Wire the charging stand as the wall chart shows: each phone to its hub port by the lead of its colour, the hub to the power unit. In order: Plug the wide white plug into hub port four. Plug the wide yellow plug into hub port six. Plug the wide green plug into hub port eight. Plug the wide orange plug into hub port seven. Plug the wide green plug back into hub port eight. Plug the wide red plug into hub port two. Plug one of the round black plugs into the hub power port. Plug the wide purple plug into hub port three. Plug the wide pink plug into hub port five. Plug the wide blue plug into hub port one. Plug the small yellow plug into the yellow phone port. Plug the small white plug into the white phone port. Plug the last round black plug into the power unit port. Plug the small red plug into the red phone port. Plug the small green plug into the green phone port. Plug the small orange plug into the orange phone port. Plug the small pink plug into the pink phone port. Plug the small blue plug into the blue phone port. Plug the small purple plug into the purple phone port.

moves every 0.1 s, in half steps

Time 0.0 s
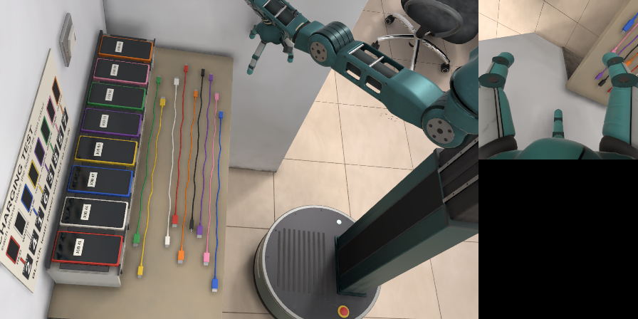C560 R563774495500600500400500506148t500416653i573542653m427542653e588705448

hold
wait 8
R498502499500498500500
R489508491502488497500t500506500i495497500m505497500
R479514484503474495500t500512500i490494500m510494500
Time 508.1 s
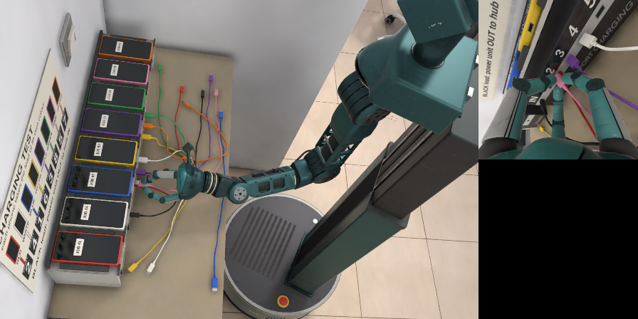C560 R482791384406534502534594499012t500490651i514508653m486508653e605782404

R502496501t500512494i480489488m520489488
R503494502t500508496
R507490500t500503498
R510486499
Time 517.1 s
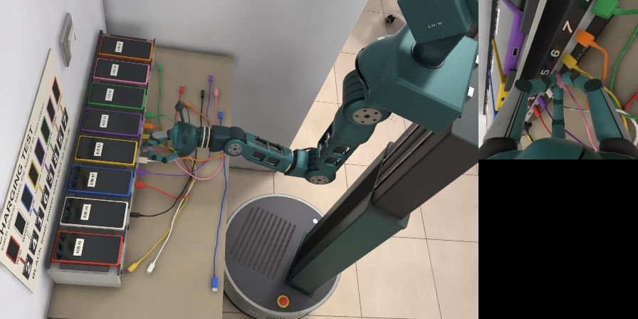C560 R482792413420559501559580498011t500489653i513508654m487508654e603782403

R496500500
Ri474485481m526485482
R496500500i473485481
Rm527485481
Ri472484480
Rt500503500i484491491m516491491
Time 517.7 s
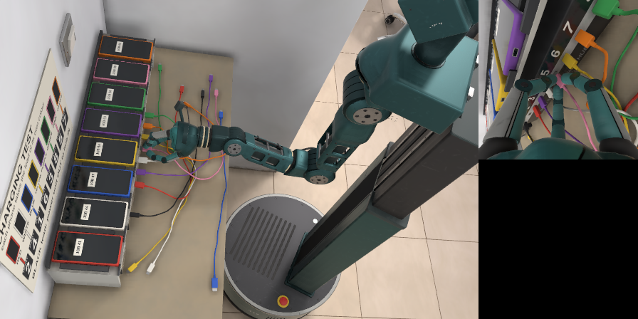C560 R482792413420560501559580498011t500489653i513507653m487508654e603782403

Rt500505500i494496497m507496497
Rt500505500i497498499m504498499
R496500500t500505500m503498499
Rt500505500i497498499
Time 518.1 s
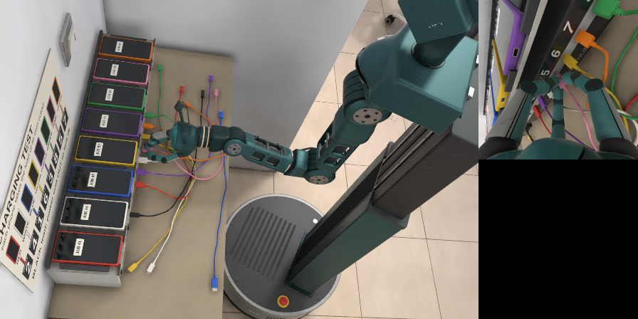C560 R482792413420559501559580498009t500495653i514508654m486508654e603782403

R494500501t500505500
R493500500t500505497i490494495m511494495
R493500500t500511492i479488488m521488488
R493500500t500517488i471483480m529483480
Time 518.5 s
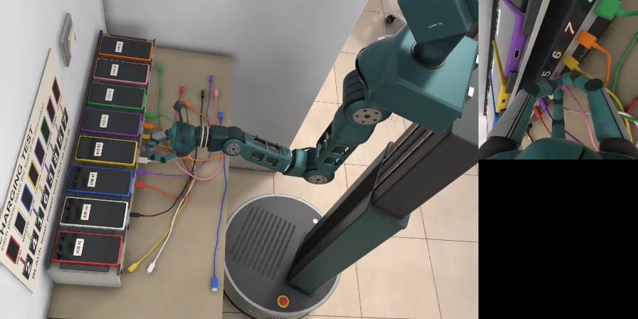C560 R481792413420559501559580498005t500501650i514508654m487508654e602782403

R490500501t500516489i470483479m530482479
hold
hold
R490502501
R488502500
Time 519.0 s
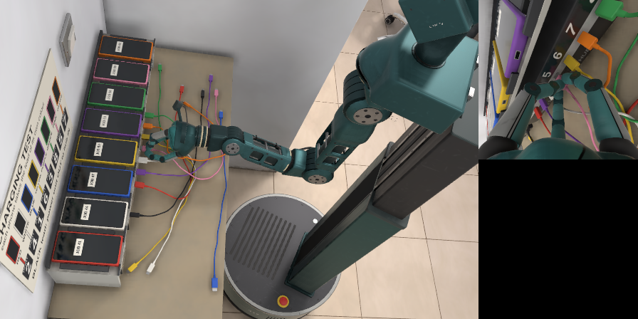C560 R480792413420560501559580498006t500504648i513508654m487508654e602782403

R486502500
R486502500
hold
hold
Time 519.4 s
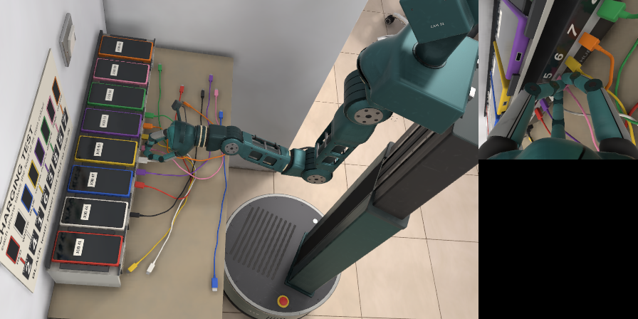C560 R480791413420560501559580498007t500505648i513508654m487508654e601782404

Rt500508495i477487486m523487486
R491502499t500502498i492495496m508495496
Rt500494503i503501501m498501501
R498500499t500490503i504502500m497502500
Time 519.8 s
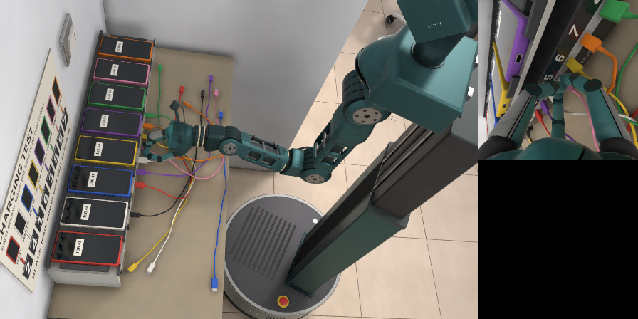C560 R479792413420560501559580498007t500507646i512507653m488507654e600782404

R503500499t500483505i507504500m494504500
Rt500481505i507504499m493504499
R502500501t500484504m493504499
R502500501i506503500
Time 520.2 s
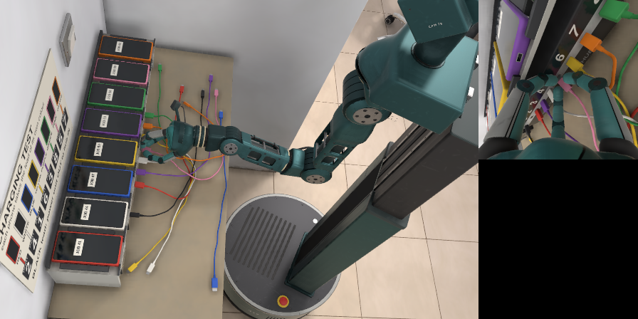C560 R479791413419559501559581498016t500488652i516509652m485509652e601782404

Rt500496500m494503500
Rt500497500i505503501m495503501
Rt500497501
R501502498
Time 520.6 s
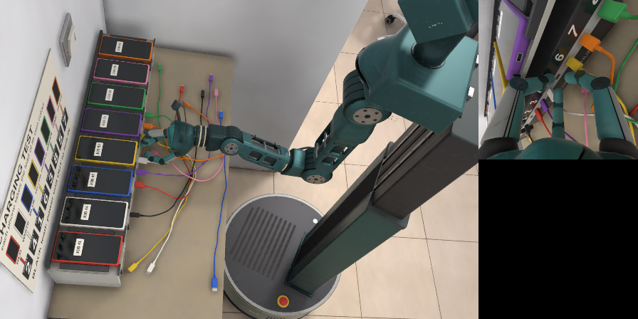C560 R479791413420559501559580498022t500484652i519511652m482510651e601782404

R510504499t500497501
R517504499m497502502
R524506499t500499500i501500501m498501502
R527506498t500501500i498499501m501500502
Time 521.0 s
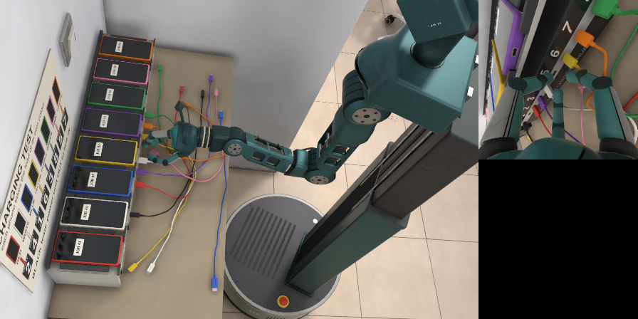C560 R483792413420559501559580498028t500482653i521512653m480512653e604782403

R519504500i494497500m504498501
R509502501i494496500m505497500
Rm504497499
hold
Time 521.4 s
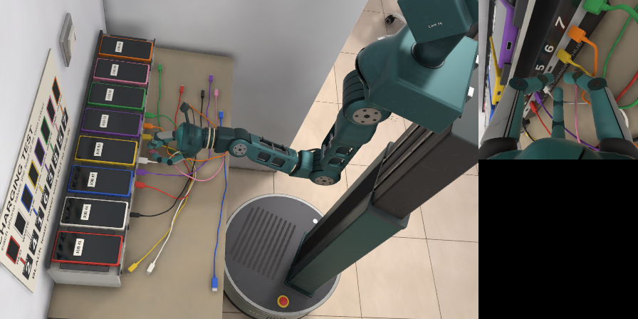C560 R485793413420559501559580498020t500483652i516509653m484509654e607782403

hold
hold
R508482498t500502499i497498498m504498498
R516468498t500505498i492496496m508495496
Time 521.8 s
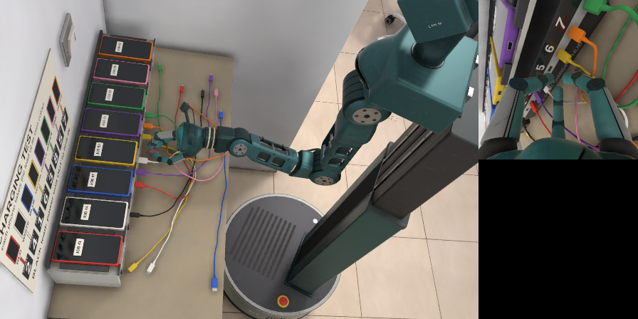C560 R486792413420559501559580498017t500483652i515508653m485509653e608782403

R515472495501498506500t500501500i497498499m503498499
R512486493502500511500t500503499i495497498m504498498
R508496491502502516500t500498501i504502502m496502502
R508502488503504518500
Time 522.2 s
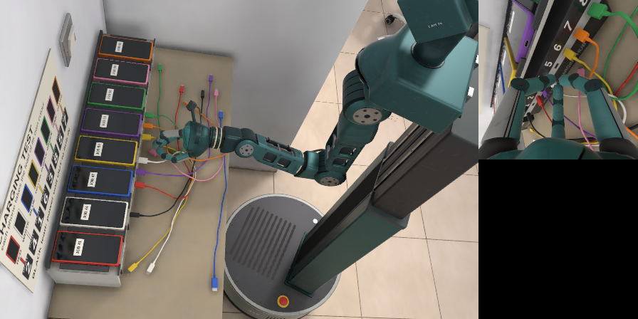C560 R489788411416554502554584499008t500486651i510506651m490506651e612782402

R508504488503508518500
R510506488502512516500
R510502488500516512500
R510502488497520505500
